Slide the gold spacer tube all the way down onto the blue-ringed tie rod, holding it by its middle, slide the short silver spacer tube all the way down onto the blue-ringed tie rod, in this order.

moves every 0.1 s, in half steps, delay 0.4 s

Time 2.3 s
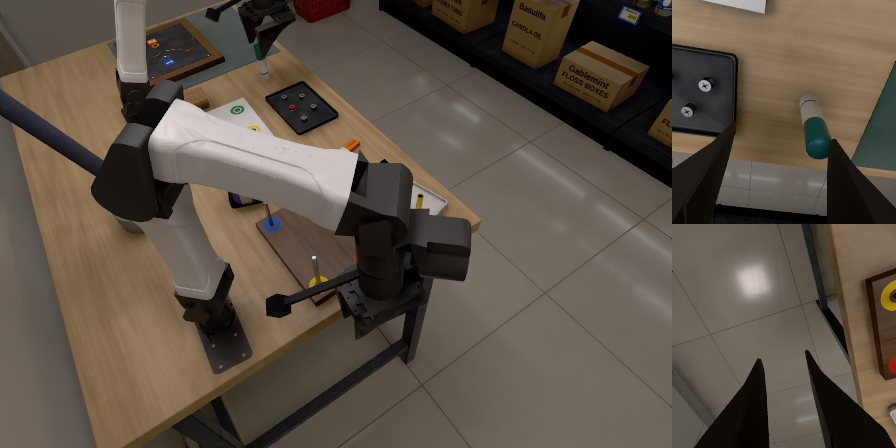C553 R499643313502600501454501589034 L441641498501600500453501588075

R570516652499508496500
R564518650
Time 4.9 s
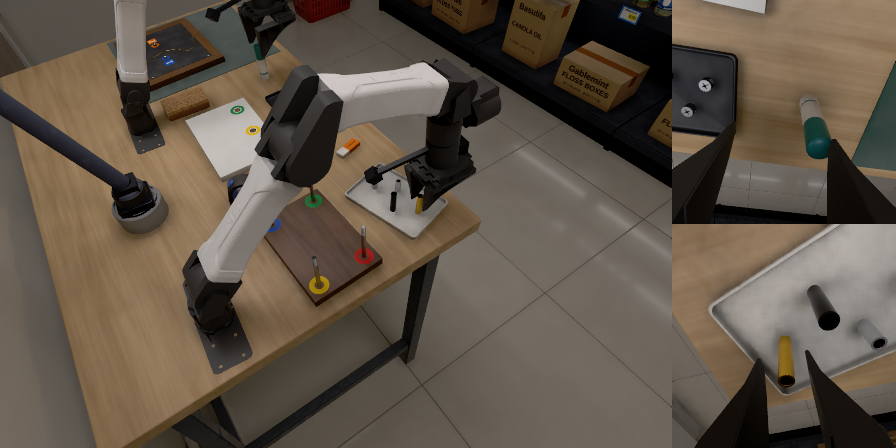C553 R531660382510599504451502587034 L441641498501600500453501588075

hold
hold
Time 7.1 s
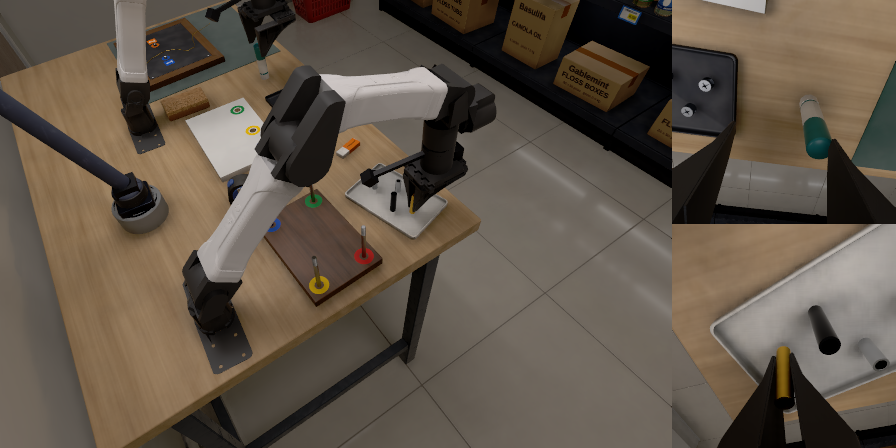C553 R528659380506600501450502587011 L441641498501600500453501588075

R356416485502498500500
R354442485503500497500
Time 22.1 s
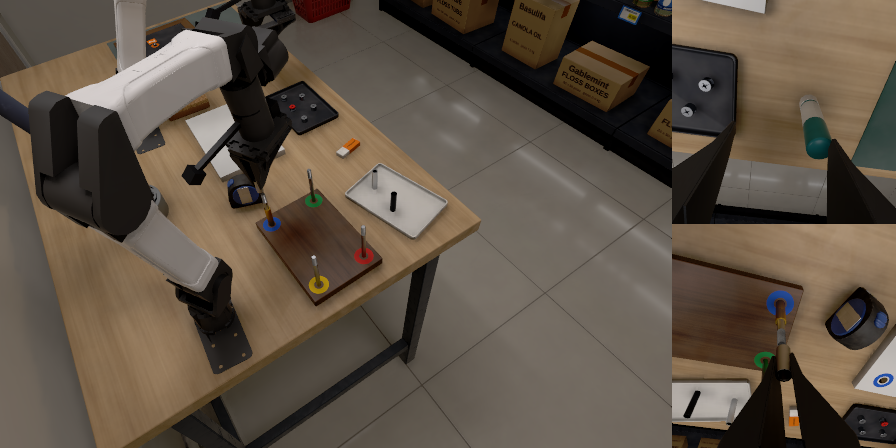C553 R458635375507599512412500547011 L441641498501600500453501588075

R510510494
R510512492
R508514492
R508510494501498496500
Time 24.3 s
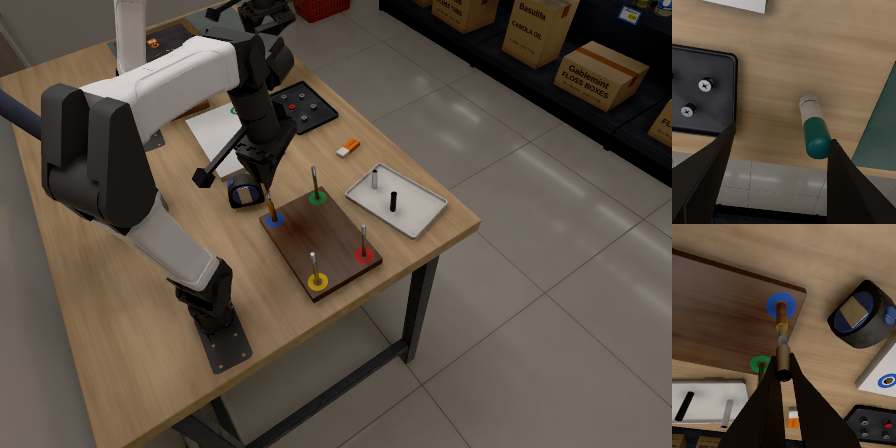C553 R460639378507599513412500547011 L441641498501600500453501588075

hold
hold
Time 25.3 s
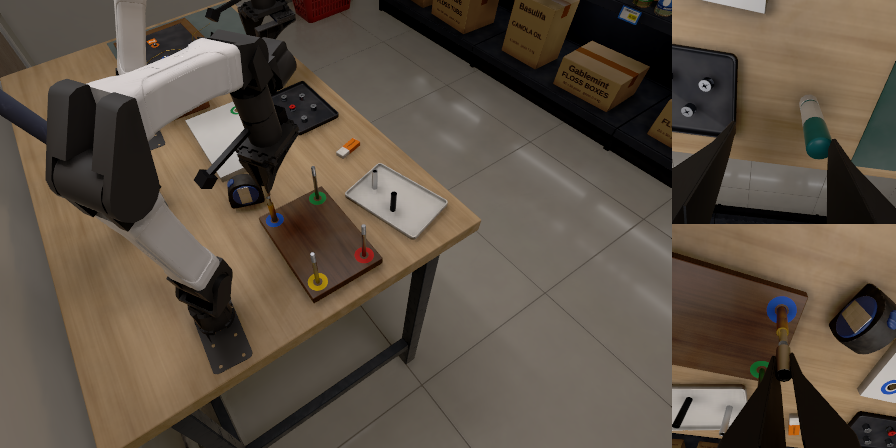C553 R460641378506599510412500547011 L441641498501600500453501588075

R499530496494500501500
R499520496
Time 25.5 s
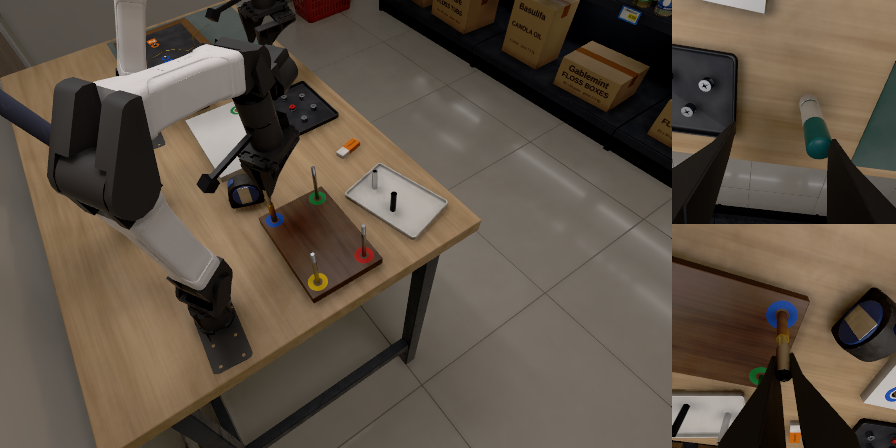C553 R459644378506599510412500547011 L441641498501600500453501588075

R499514496
R499510496
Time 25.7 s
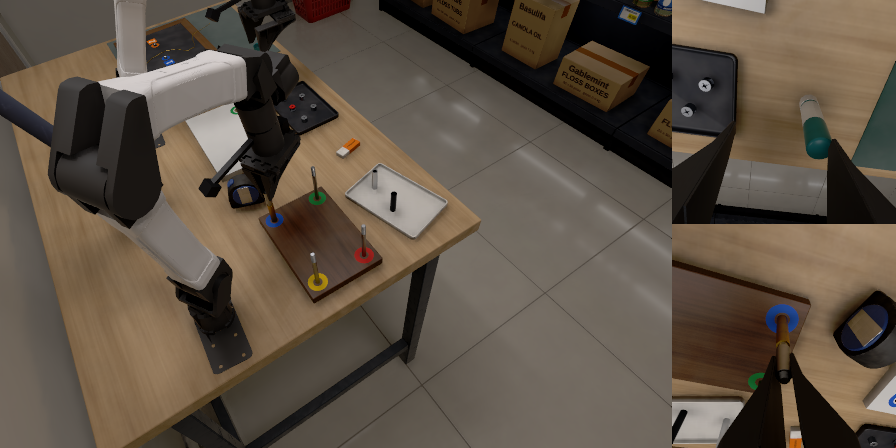C553 R459647378505599509412500547011 L441641498501600500453501588075

hold
hold
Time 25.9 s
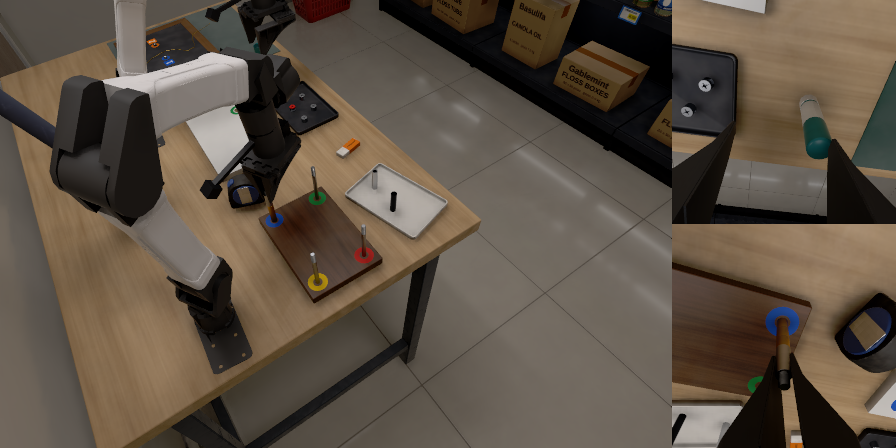C553 R459648378505599509412500547011 L441641498501600500453501588075

R500500500500500500500
hold
hold
hold
R500500500
hold
hold
hold
R500500500500500500523
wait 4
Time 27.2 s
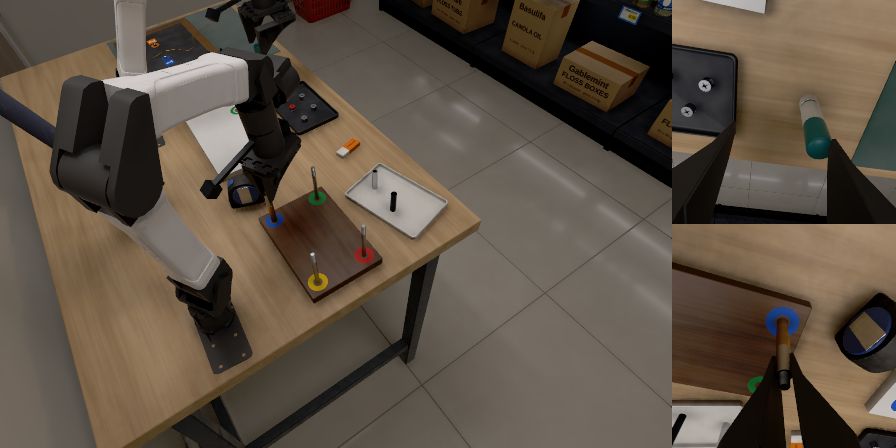C553 R459648378505599509412500547012 L441641498501600500453501588075

hold
R495468487494498501500
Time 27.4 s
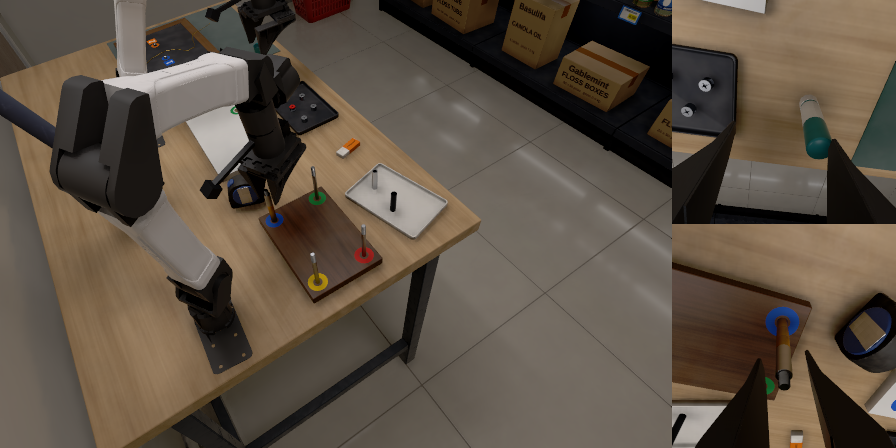C553 R459648378505599509412500547034 L441641498501600500453501588075

R490436473492496500500
R487400468490494500500
R488370471494494499500
R492366480501494496500
R497378487508496494500
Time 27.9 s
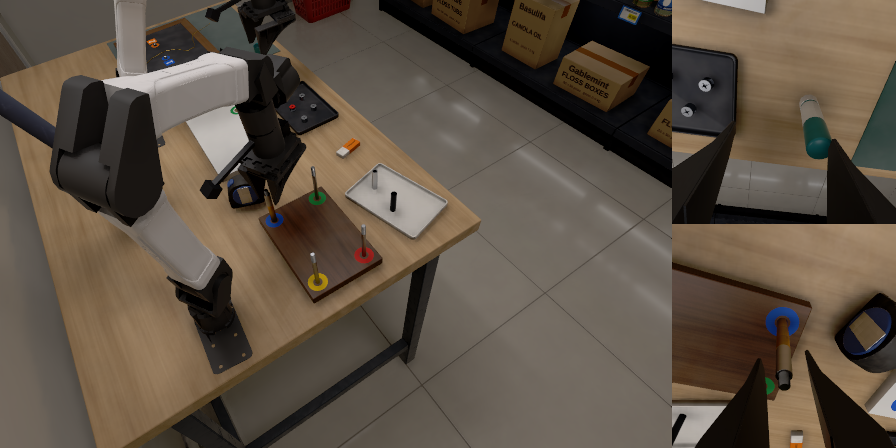C553 R459647377505600508412500547034 L441641498501600500453501588075

R497410487
hold
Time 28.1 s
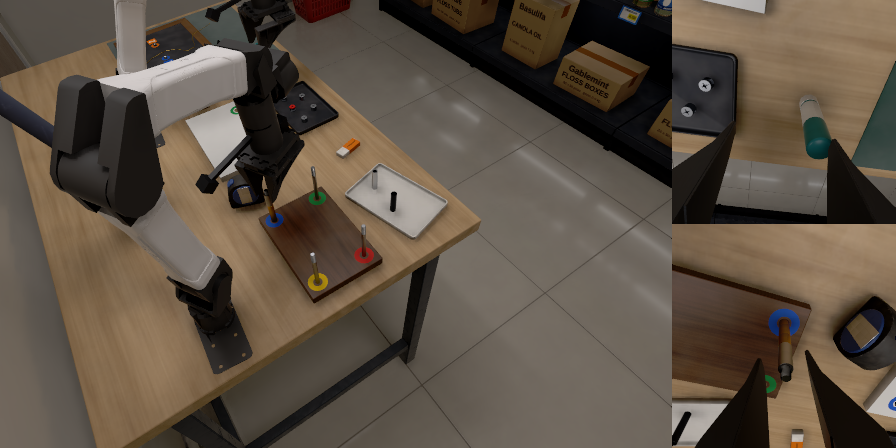C553 R459642376504600506412501547034 L441641498501600500453501588075

R497468487498496498500
hold
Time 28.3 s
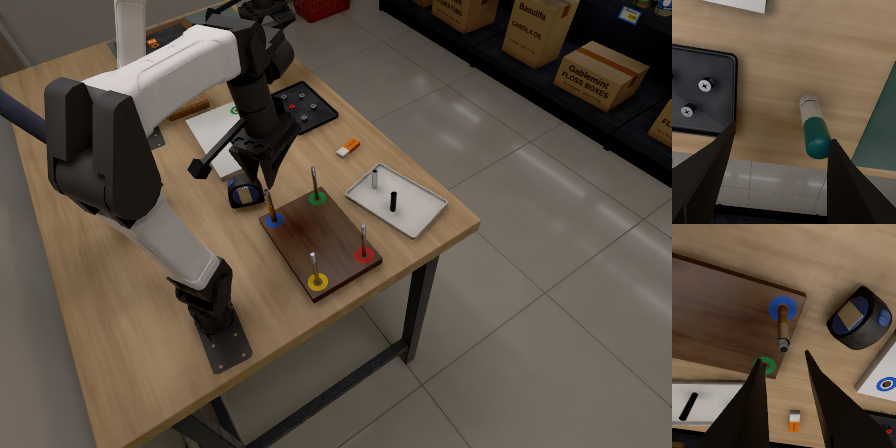C553 R459633377505599509411501547034 L441641498501600500453501588075

hold
hold
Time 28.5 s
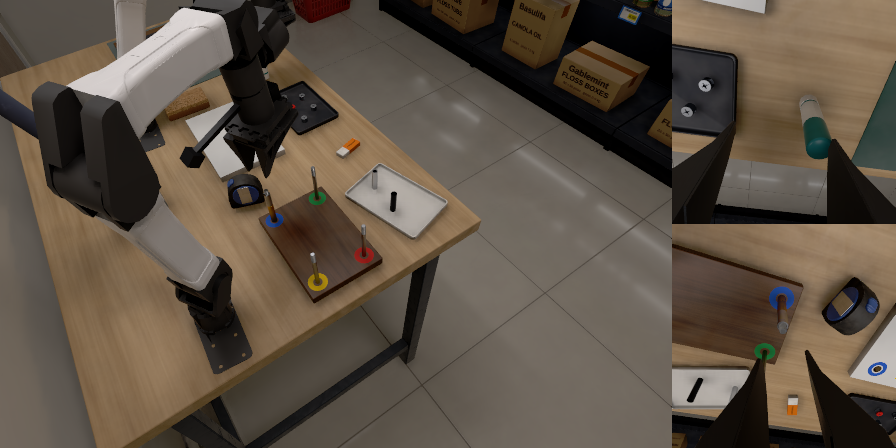C553 R459627377506599511411501546034 L441641498501600500453501588075

hold
hold
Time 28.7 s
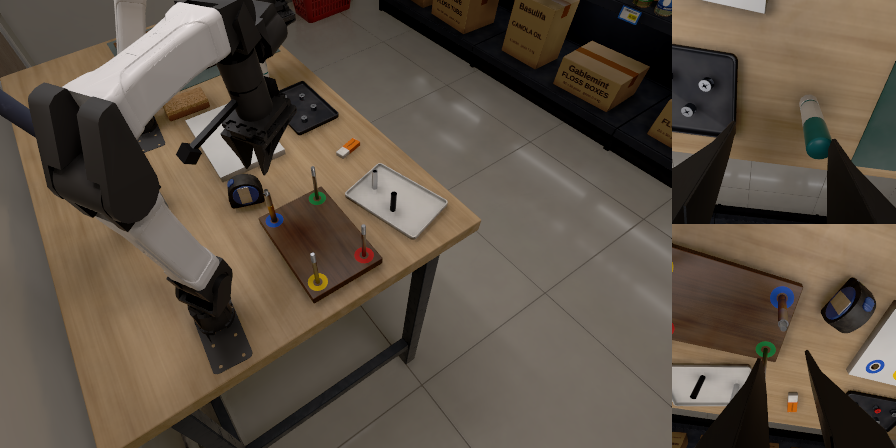C553 R459626376506599510411501546034 L441641498501600500453501588075

hold
hold
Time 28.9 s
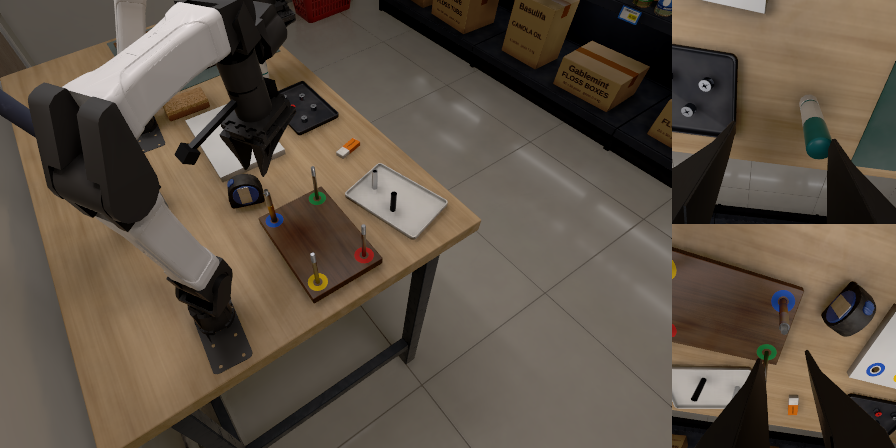C553 R458626375506599509411501546034 L441641498501600500453501588075

hold
hold
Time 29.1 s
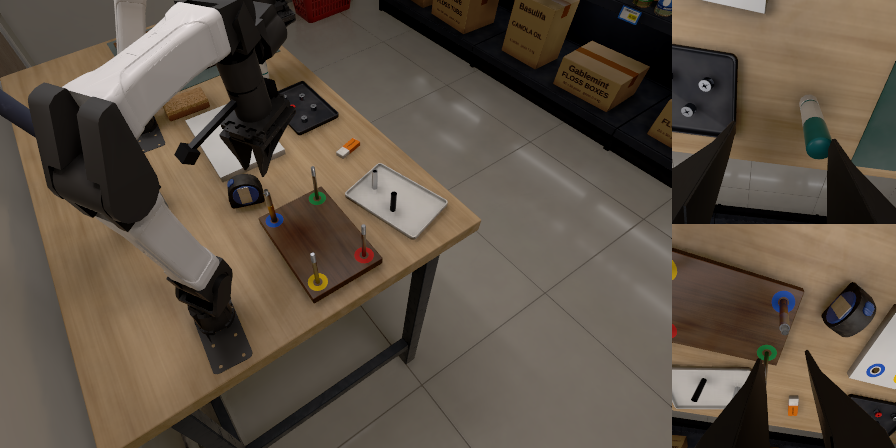C553 R458626375506599509411501546034 L441641498501600500453501588075

hold
hold
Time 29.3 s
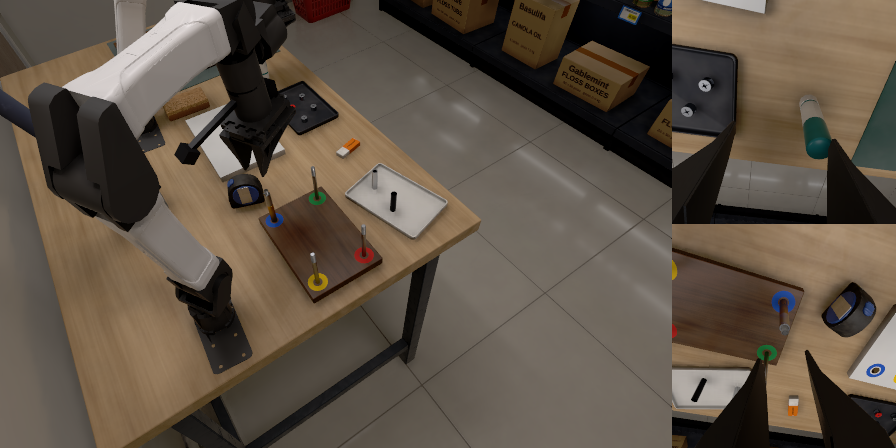C553 R458626375506599509411501546034 L441641498501600500453501588075

hold
hold
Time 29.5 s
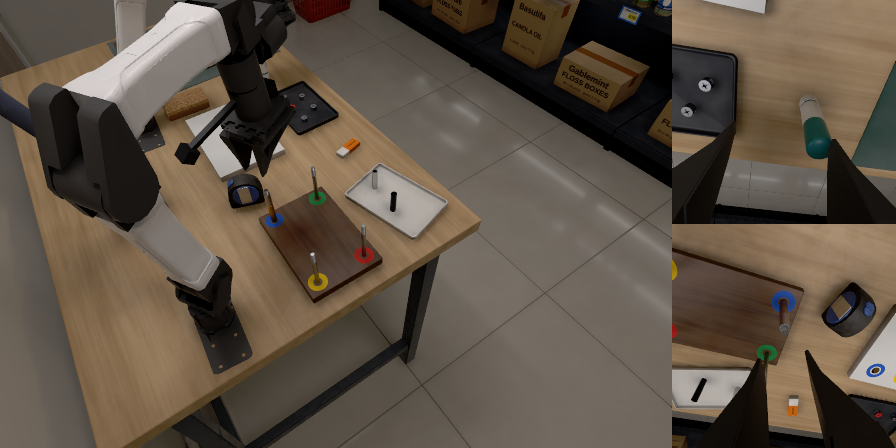C553 R458626375506599509411501546034 L441641498501600500453501588075

done
